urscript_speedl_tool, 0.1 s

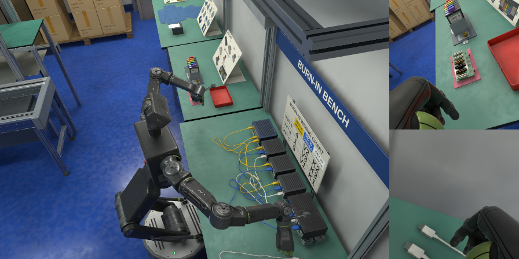R 325 1415 590, 13 99 -2, -10 0 -100, 16, tips 15 25 124, 15 69 125, 7 43 74, -10 41 65, -22 39 59. L -60 1326 1596, 16 99 7, 37 0 -93, 9, tips 15 -30 124, 15 -64 125, 6 -43 74, -10 -41 66, -21 -39 60. Base. Camera 1498, -6 70 71, 100 8 0

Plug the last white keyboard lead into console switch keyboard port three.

speedl(in_tool([-0.007, 0.008, 0.071, 0.02, -0.09, 0.13]), a=5) # right
rq_move(213) # right
set_thumb([0.000, 0.000, 0.000]) # right
set_index([0.000, 0.000, 0.000]) # right
set_middle([0.000, 0.000, 0.000]) # right
set_ring([0.000, 0.000, 0.000]) # right
set_little([0.000, 0.000, 0.000]) # right
speedl(in_tool([0.005, 0.001, 0.003, 0.00, 0.00, 0.00]), a=5) # left
rq_move(232) # left
set_thumb([0.000, 0.000, 0.000]) # left
set_index([0.000, 0.000, 0.000]) # left
set_middle([0.000, 0.000, 0.000]) # left
set_ring([0.000, 0.000, 0.000]) # left
set_little([0.000, 0.000, 0.000]) # left
set_base([0.000, 0.000, 0.00])
